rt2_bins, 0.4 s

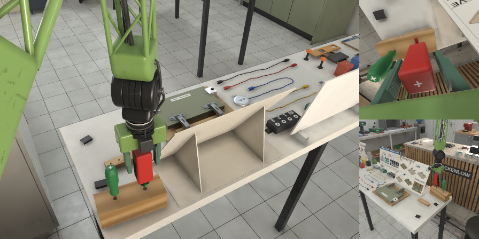R 649 -93 170, -1 -1 -100, 52 -86 0, 64. Base. Camera 154 -231 776, 75 7 -66, 13 -99 3

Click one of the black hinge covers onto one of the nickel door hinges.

0 128 128 135 128 128 128 99 128 128 128
